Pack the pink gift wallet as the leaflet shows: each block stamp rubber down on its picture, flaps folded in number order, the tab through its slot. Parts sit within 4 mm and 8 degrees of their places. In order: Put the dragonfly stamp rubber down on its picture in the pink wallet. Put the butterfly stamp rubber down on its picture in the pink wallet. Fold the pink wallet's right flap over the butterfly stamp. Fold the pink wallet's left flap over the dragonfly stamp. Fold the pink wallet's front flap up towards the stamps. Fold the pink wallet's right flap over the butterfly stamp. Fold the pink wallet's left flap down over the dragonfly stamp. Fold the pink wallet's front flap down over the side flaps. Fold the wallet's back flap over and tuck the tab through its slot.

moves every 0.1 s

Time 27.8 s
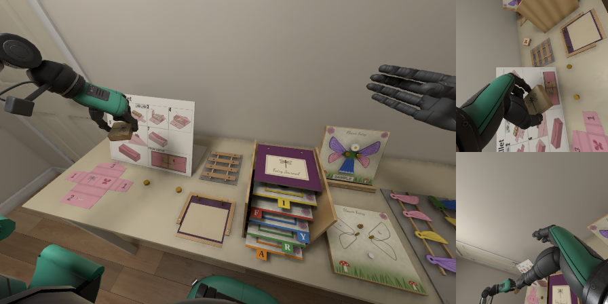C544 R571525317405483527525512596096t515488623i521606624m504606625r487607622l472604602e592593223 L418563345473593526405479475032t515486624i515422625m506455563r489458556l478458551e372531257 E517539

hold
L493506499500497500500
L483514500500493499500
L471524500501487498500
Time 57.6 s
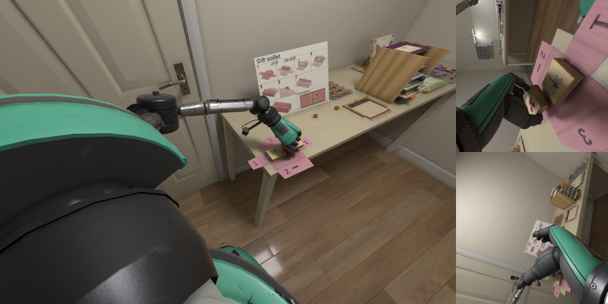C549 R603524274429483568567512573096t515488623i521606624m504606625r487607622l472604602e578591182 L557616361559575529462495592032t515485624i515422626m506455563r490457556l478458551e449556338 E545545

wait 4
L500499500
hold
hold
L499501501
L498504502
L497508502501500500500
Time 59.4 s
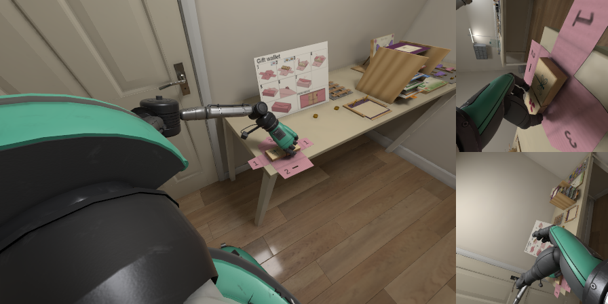C549 R603524274429483568567512573096t515488623i521606624m504606625r487607622l472604602e578591182 L556622362559575530462494592032t515485624i515422626m506455563r490457556l478458551e450558337 E545545

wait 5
L499501500
hold
hold
hold
Lt501492499i501508499
Lt501500500i501500500
Lt500501500i500499500
L500500500t500502500i500499500
Lt500502500i500498500
Lt500503500i500497500
Lt500504500i500495500m500501504r500502504l500501503
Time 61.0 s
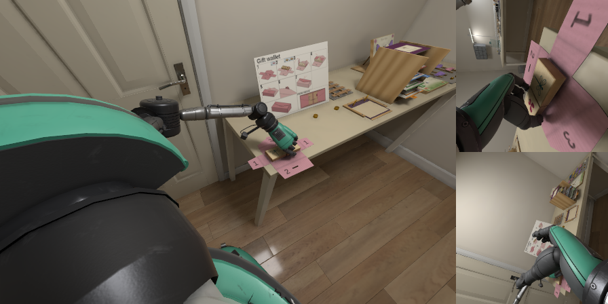C549 R603524274429483568567512573096t515488623i521606624m504606625r487607622l472604602e578591182 L556623362559575530462494592037t515489624i514419625m506455563r490457556l478458551e450558337 E545545

Lt500502500i500495500m500501506
Li501496500r500502507l501502506
Li501499500m500500506r500500504l500501503
Lm500500506r500500504
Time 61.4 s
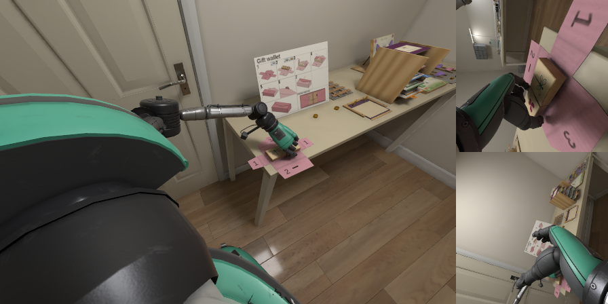C549 R603524274429483568567512573096t515488623i521606624m504606625r487607622l472604602e578591182 L556623362559575530462494592041t515491624i515414625m506456569r490459562l479460556e450558337 E545545

Li500501500r500500502l500500502
Lr500500502
Li500501500r500500502
Ll500500502
hold
Lt500502500i500497500
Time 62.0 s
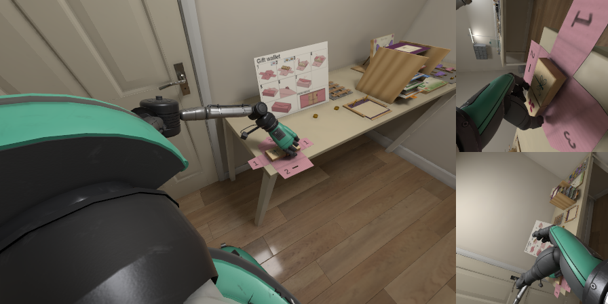C549 R603524274429483568567512573096t515488623i521606624m504606625r487607622l472604602e578591182 L556623362559575530462494592040t515491624i515415625m506456574r490459565l478460558e450558337 E545545

Lt500509501i500490501r500501500
Lt500516500i500484499l501500500
Lt500518499i500483498r500501501
Lt501513498i501489498l501501500
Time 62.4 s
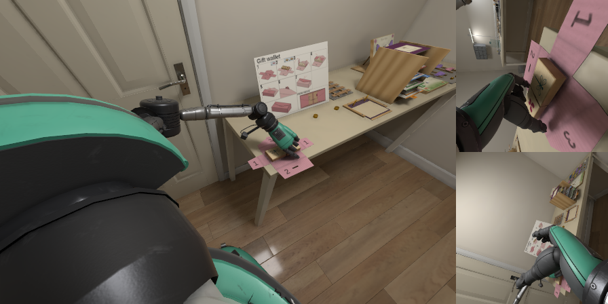C549 R603524274429483568567512573096t515488623i521606624m504606625r487607622l472604602e578591182 L556623362559575530462494592066t515508624i515397624m506456574r490460566l479460559e450558337 E545545

hold
Lt500503499
Lt500501500
hold
Ri499500500m500493500r500499500
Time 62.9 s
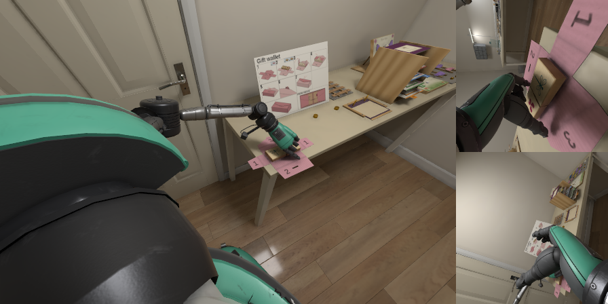C549 R603524274429483568567512573096t515488623i521606624m504606625r487607622l472604602e578591182 L556623362559575530462494592072t515513623i515395624m506456574r490460566l479461559e450558337 E545545

Ri497500500m500467494r500480501l501492504
Ri495500500m501444473r501448487l503463506
Ri495500500m502448456r502436457l507439486
Rm502470460r502456447l506444457
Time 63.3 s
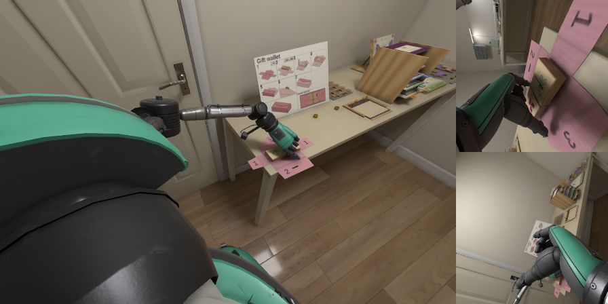C549 R603524274429483568567512573076t515488623i517605624m505553601r488556609l474567608e578591182 L556623362559575530462494592072t515512623i515395624m506456574r490460566l479461559e450558337 E545545

Rm501491477r502484459l505472452
Rm501498492r501498485l501496470
Rm500499494r500500498l500501493
Rr500500498l500500498
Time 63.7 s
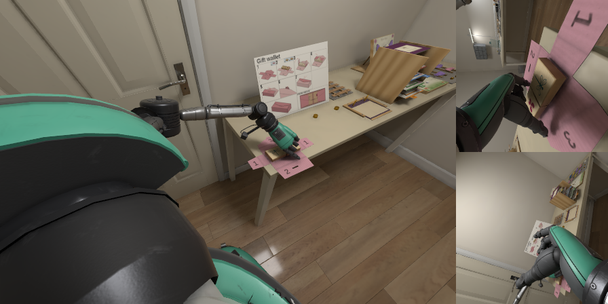C549 R603524274429483568567512573072t515488623i515605624m506544578r490540569l479539561e578591182 L556623362559575530462494592072t515512623i515395624m506456574r490460566l479461559e450558337 E545545

Rm500500497r500500498l500500498
Rl500500498
Rr500500498
hold
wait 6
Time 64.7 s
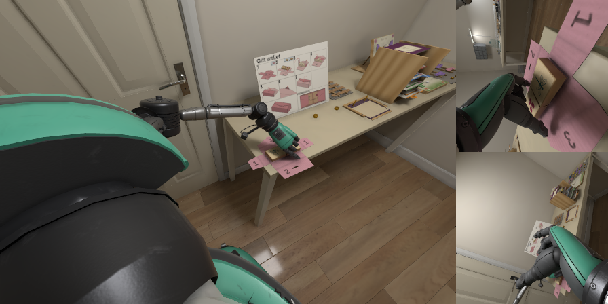C549 R603524274429483568567512573072t515488623i515605624m506543574r490540566l479539560e578591182 L556623362559575530462494592072t515512623i515395624m506456574r490460566l479461559e450558337 E545545

L500496500
L500492500e499493503
L502484501498497501500
L504480502496493502500
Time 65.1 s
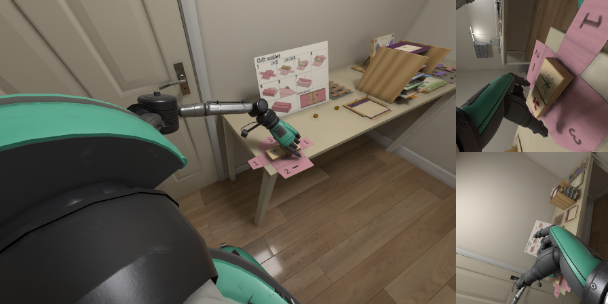C549 R603524274429483568567512573072t515488623i515605624m506543574r490540566l479539560e578591181 L556618362558576530459495591072t515512623i515395624m506456574r490460566l479461559e449556338 E545545

L506483503494489502500
L507492503492485503500
L507497504491483503500
L508498504490483503500t500497501i500503501
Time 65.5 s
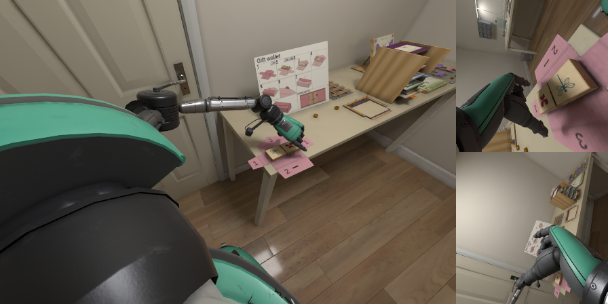C549 R603524274429483568567512573072t515488623i515605624m506543574r490540566l479539560e578591182 L559615364548582532441503581072t515512623i515395624m506456574r490460566l479461559e450554339 E545545

L507498503490483503500t500494502i500504502r500500499
L507498503491483504500t500497501i500502500r500499500
L507498503491483503500t500498500i500501500
L507499503491483503500t500493502i500506502m500500499r500500499e507492503
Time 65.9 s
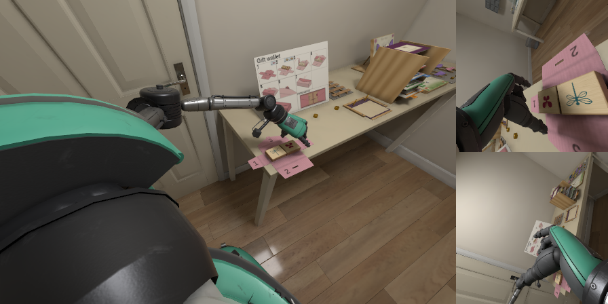C549 R603524274429483568567512573072t515488623i515605624m506543574r490540566l479539560e578591182 L561615365536588530424509564065t516508624i516398625m506456574r490459566l479461559e452552339 E545545

L507498504491483503500t499498500i499505501m500500501r499500500
L507498504491483504500t499495500i499507500
R498502503499501499500 L506499504490483504500t500498499i500501499
R494505508498502498500 L506499504490483503500t500497500i500501499
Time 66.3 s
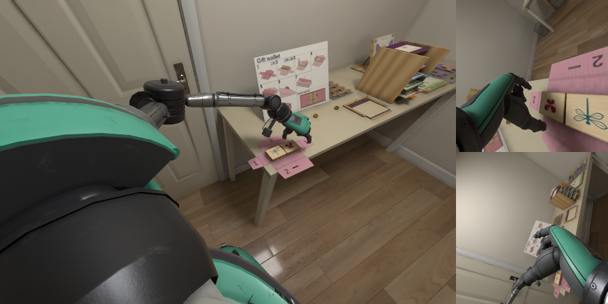C549 R602525275429484569568512573072t515488623i515605624m506543574r490540566l479539560e578591181 L564615366525594525410512543056t515502625i515405626m506456575r490460566l479461559e455549340 E545545

R484511519494504494500 L506498504491482503500t500497499i500502499r501500500
R474518530489506490500 L506499504491483503500t500496500i500505500
R468522535487508488500 L507499504491483503500t500496500
R467524536487508487500t500503501i500496502 L507500504491483503500t500496498i500505495e512491502
